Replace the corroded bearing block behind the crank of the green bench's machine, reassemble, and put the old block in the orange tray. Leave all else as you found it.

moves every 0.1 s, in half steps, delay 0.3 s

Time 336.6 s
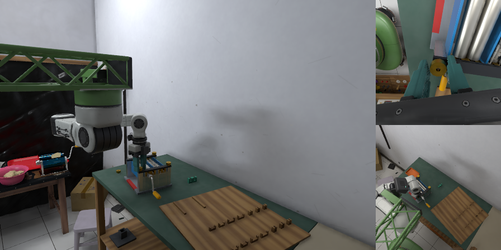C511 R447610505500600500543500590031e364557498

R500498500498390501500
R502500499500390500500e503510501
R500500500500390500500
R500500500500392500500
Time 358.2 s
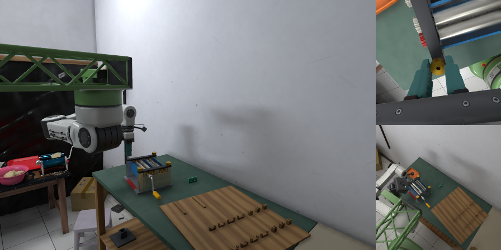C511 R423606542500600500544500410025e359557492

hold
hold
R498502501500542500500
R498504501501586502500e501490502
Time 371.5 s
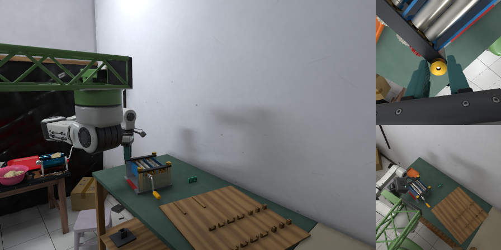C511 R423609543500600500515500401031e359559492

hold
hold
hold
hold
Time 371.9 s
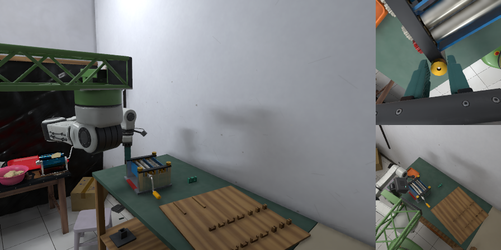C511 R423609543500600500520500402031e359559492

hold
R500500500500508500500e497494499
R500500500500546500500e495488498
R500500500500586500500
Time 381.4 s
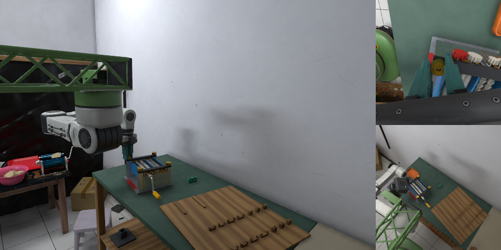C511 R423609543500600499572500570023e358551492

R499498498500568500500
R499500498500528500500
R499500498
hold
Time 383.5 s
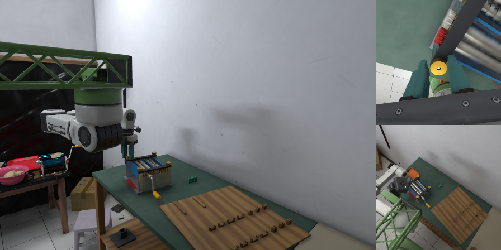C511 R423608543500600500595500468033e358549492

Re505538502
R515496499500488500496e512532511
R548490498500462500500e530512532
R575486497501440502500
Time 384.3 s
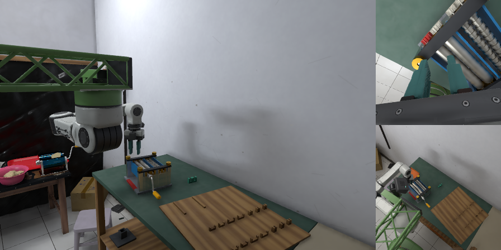C511 R437602542500600500600500506029e367554501

R592500496500426500500
R590500498500426500500
R590502497500426500500
R592502496500426500500e574490536
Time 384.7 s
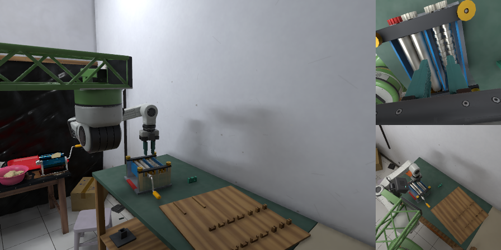C511 R457602542500600500582500557029e382559511

R592500496500426500500e575482533
R590506498500426500500e577494528
R590520497500426500500e580502523
R588536497502428499500e578508518
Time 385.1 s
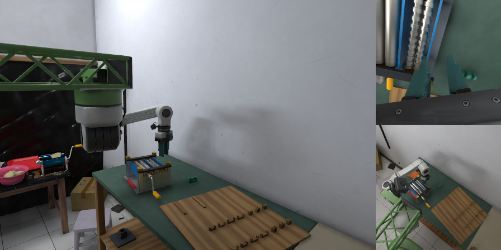C511 R476602541500600499541501591029e398558519

R584554499502430499500e576520512
R582566497500434500500e576536506
R579568496500436500500e574542500
R568562496502444499500e564536497
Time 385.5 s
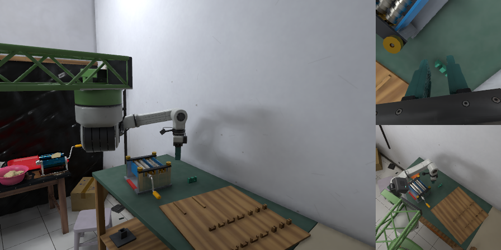C511 R495610541500600500489500599029e415560523

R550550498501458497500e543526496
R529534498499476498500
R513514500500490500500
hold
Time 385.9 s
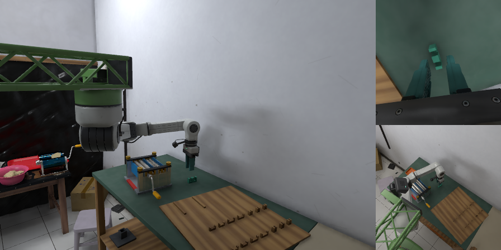C511 R510623540500600500451500587029e429568523

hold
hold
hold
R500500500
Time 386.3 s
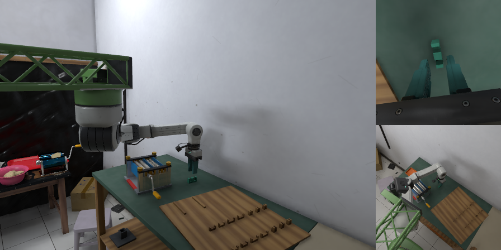C511 R511625540500600500447500585029e431568523

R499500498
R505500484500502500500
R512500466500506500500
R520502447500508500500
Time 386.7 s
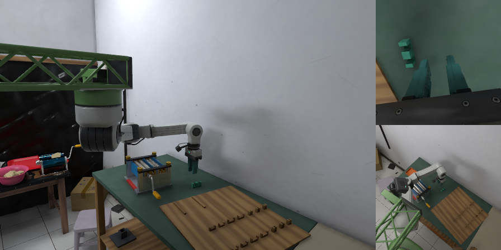C511 R511625540500600500447500585029e431569523

R524506435500510500500
R518522449500508500500
R509536476
R502538493e501516496
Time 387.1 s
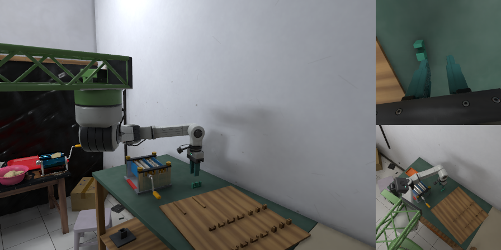C511 R515626530500600500452500587029e433571522

R499532498e497510497
R500526500
R500524500
R500516500
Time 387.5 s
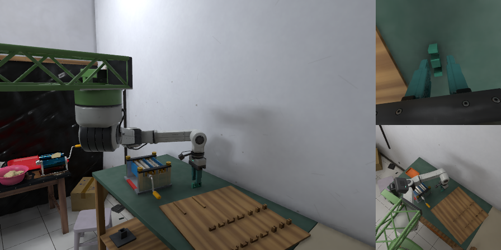C511 R516633527500600500453500588029e434574521

hold
hold
R500498500500500500471
hold
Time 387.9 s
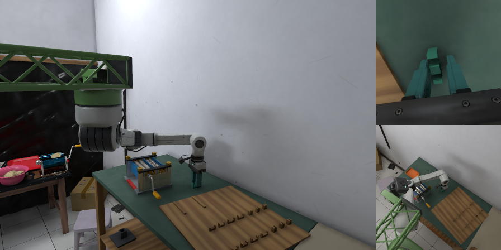C511 R516637527500600500453500588029e434576521

hold
hold
hold
hold
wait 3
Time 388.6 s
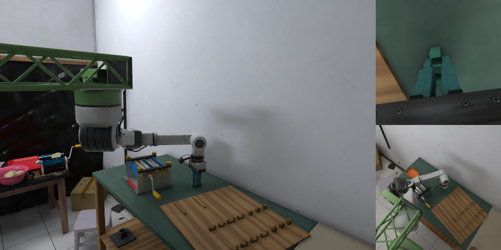C511 R516637527500600500453500588014e434576521

hold
R499482498
R496462501
R482442515
R462436532500498500500
R445436549499494498500e446462510
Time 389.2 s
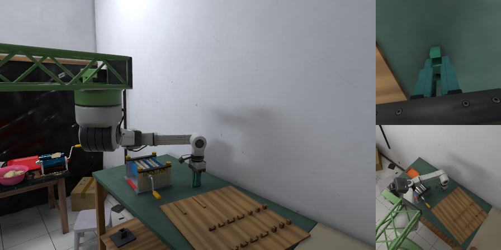C511 R516635527500600500453500588014e434574521

R431446558500494500500
R427448563500494500500
R425450564500494500500
R425450564500494500500e444468498
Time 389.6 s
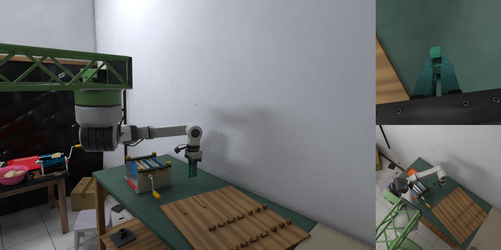C511 R507622535501600500451500587014e423567523

R425450564501494502500e448466497
R427450563500492500500e454464497
R427452563500492500500e458478493
R423456565500494500500e466490493
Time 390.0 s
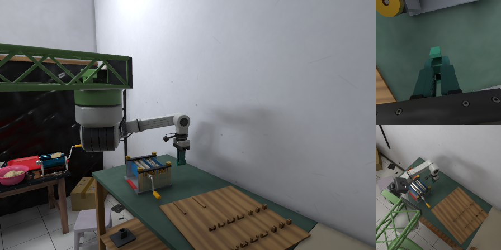C511 R491611548501600500447500585014e411561523

R422466567501494502500e470496491
R420478568501492502500e471500491
R420494568502492499500
R420516568502494499500
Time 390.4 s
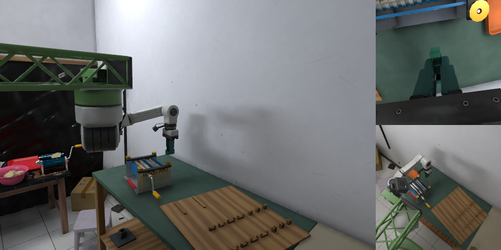C511 R475602562501600500443501582014e403558521

R425536564500494500500
R433558557501494502500
R440570552503494501500
R443574549
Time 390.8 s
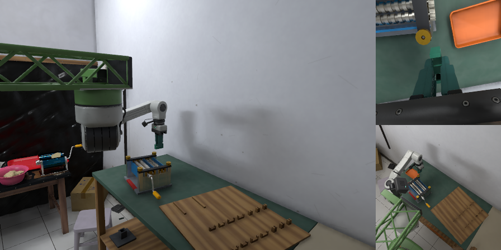C511 R457602576501600500439501579014e399559519

R446574546500496500500e506518498
R461562535500496500500
R479546520
R492524507
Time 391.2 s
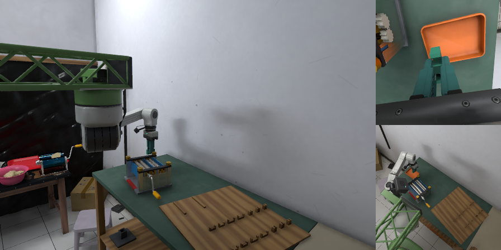C511 R444617588501600500436500577014e399564519

R498508501
hold
hold
R500498500
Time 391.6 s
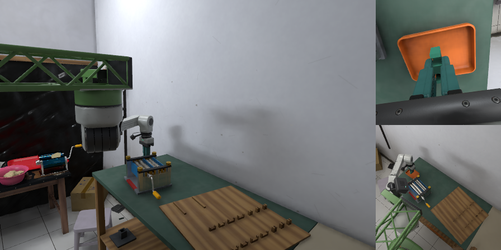C511 R440626591501600500435500576014e400566519

hold
R500506500
R500518500
R500530500
R500536500
R500534500
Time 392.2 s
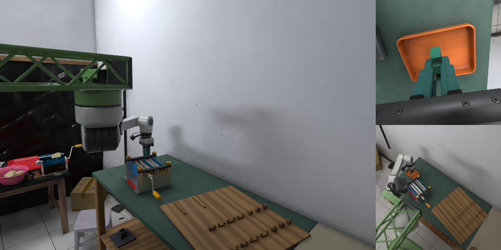C511 R440627591501600500435500576014e401567518

R499526498
R501516497
hold
hold
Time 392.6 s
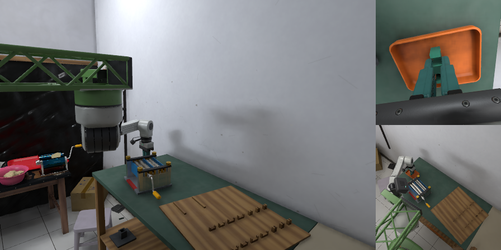C511 R440634592500600500435500576014e402571518

R500500500500500500515
hold
hold
hold
R500498500
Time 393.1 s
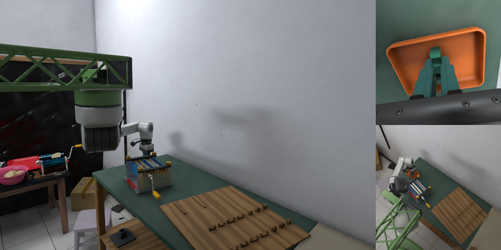C511 R440636591500600500435500576014e402571518

hold
R500496500
R500482500
R499460498500500500540
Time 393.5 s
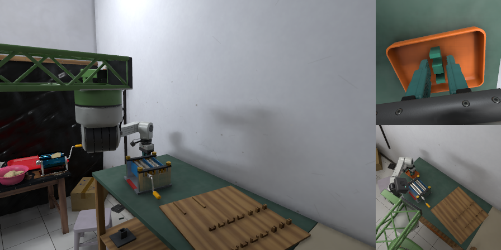C511 R440636591500600500435500576029e402571518

R498436488500500500540
R498420475500500500540e465464497
R496412465500500500540
R497416461
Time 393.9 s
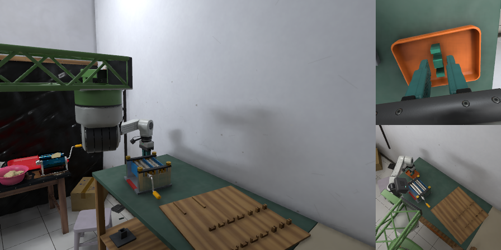C511 R440628590500600500435500576030e400568518

R498434465
R500454475
R497478486
R499492496
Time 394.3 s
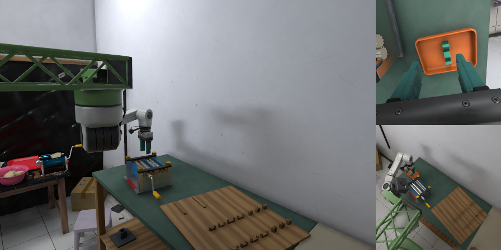C511 R439611583500600501435500576066e391562516

hold
hold
hold
hold
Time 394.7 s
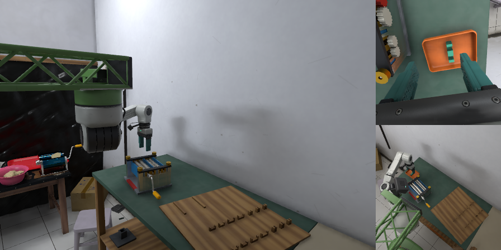C511 R439608581500600500435500576070e390561516

hold
hold
hold
hold
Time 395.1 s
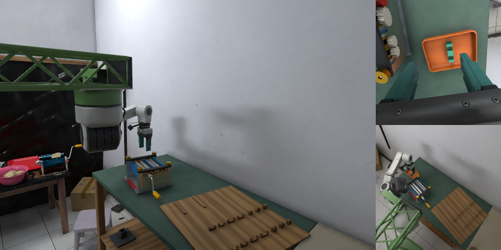C511 R439608581500600500435500576070e390561516

hold
hold
hold
hold
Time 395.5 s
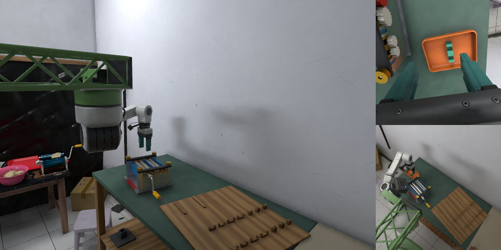C511 R439608581500600500435500576070e390561516

done
